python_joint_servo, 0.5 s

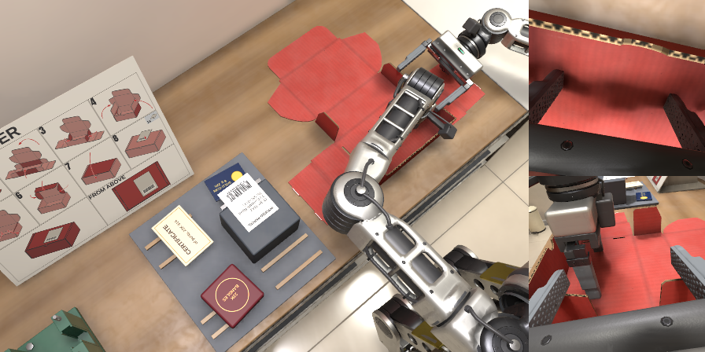R joints 58 46 -64 78 145 -65 87, 497 -108 84, -3 97 -23, 99 6 12, 110. L joints 91 9 -98 82 92 -83 75, 451 -15 15, 1 0 -100, -5 100 0, 109. Torso joints 383. Camera 201 541 1059, 31 -23 -92, -59 -81 1
right.servo_j([1.019, 0.810, -1.114, 1.365, 2.536, -1.126, 1.517])
right.gripper.move(0.110)
left.servo_j([1.587, 0.162, -1.706, 1.432, 1.597, -1.442, 1.317])
left.gripper.move(0.109)
torso.move(0.383)

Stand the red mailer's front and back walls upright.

right.servo_j([1.169, 0.611, -1.189, 0.992, 2.484, -1.313, 1.690])
left.servo_j([1.569, 0.149, -1.725, 1.418, 1.588, -1.437, 1.313])
left.gripper.move(0.110)
